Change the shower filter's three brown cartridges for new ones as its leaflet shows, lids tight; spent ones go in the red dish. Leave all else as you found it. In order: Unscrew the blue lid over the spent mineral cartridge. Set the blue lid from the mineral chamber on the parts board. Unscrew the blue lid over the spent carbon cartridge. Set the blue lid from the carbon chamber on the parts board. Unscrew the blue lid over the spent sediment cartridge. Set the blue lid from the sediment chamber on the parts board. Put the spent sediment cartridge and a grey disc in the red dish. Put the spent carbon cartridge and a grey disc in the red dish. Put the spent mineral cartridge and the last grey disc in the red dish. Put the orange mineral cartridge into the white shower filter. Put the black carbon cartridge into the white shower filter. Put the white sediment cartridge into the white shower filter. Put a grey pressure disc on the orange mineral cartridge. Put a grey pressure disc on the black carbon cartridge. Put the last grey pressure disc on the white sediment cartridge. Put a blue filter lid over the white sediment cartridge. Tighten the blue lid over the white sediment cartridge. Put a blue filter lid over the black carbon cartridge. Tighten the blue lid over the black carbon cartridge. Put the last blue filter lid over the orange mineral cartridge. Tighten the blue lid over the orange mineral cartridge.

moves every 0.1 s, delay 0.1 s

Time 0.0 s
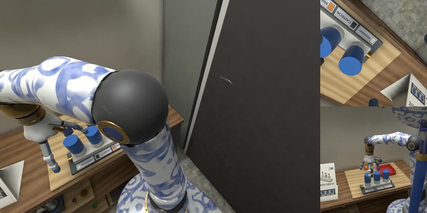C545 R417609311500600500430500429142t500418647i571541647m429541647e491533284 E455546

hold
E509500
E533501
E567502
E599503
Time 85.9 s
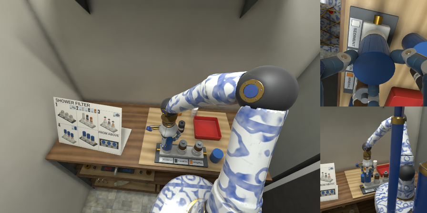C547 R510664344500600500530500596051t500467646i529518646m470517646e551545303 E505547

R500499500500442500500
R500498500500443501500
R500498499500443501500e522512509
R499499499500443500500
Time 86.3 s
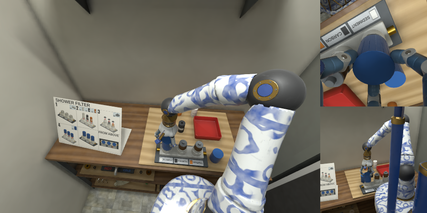C547 R511663344500600500445500584051t500467647i529517646m470517646e560549306 E505547

R499499499501442500500e521516510
R499498499501442500500
R500498499500443500500
R499499499500443500500e520521510
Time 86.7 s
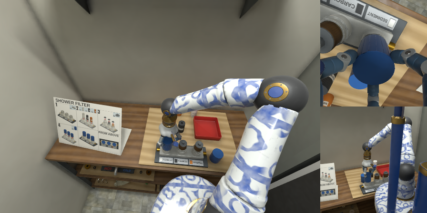C547 R510663344500600501401500511051t500467647i528517646m470516646e569556310 E505547

R499499499500442501500
R499498499500442501500
R499497499500443500500
R499497499500442500500e514521509
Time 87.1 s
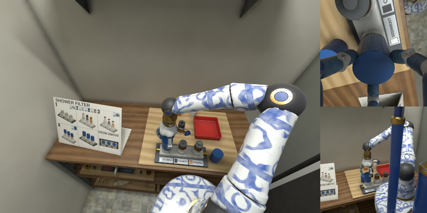C547 R511663344500600500435500424051t500467647i529517646m470516646e578566315 E505547

R499497499500444500500i484488493m519492493
R500497499500452500500
R500499499500462500500e508515505
R500499499500479501500
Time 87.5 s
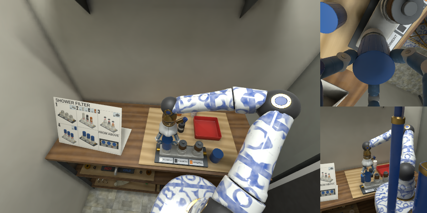C547 R511662345500600500507500400051t500467647i530516646m471517646e583574318 E505547

R500500499500493500500
R499500499500499500500
Ri482489493m517490493
R500498500
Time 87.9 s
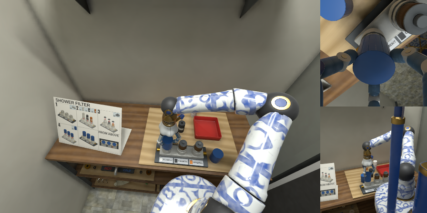C547 R510662344500600500520500402051t500467647i530516646m472517646e583575319 E505547

R500491500
R500482501
R501468501
R499455500
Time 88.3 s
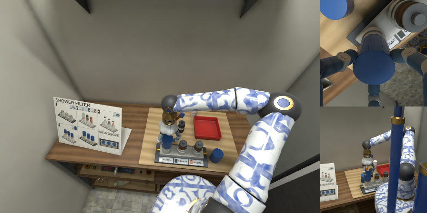C547 R510658345500600500520500402051t500467647i530516646m471517646e584573317 E505547

R493452498500502500500e495483490
R485460496499504500500
R472488493499510500500
R462516491499516499500
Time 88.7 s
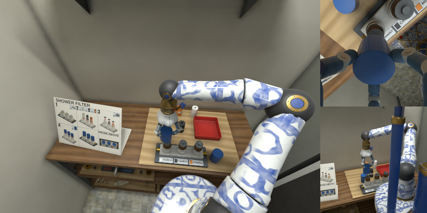C547 R507640344500600500517500401051t500467647i530516646m471517646e582566313 E505547

R459532490500517499500
R461538490500516500500i482490493m517489493e462505522
R466543490500516501500e465511522
R473547492500517501500e468514521
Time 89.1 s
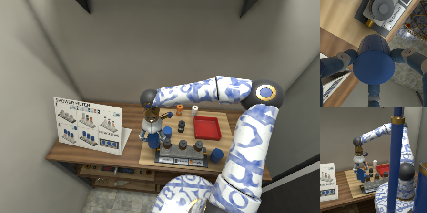C547 R489653339501600500490500401051t500467647i530517646m471517646e561566323 E505547

R482549494500516501500e473516519
R490548497501514501500e479517516
R496537498501511501500
R499524499500507500500
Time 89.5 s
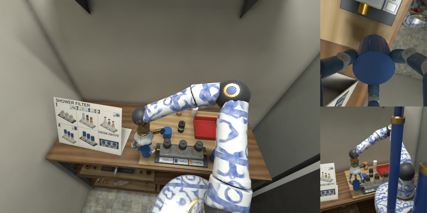C547 R482672337501600500470500405051t500467647i529517646m471517646e553572329 E505547

R500511499500503500500
R501503500
hold
hold
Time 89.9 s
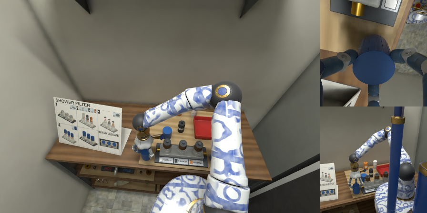C547 R482679337501600500464500407051t500467647i529517646m471517646e550574331 E505547

R500506500
R500513500
R500514500
R500510500t500512496i487491495m513492495
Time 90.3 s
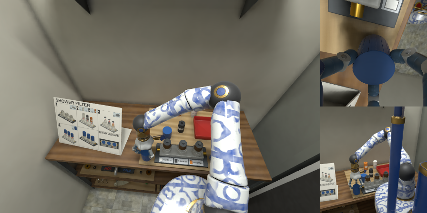C547 R482682337500600500464500407051t500467647i529517646m471517646e550576332 E505547

R500505500t500504499i495497499m505497499
Rt500499500i501500500m499500500
Rt500498500i501500500m499500500
Rt500498500i501501500m499501500
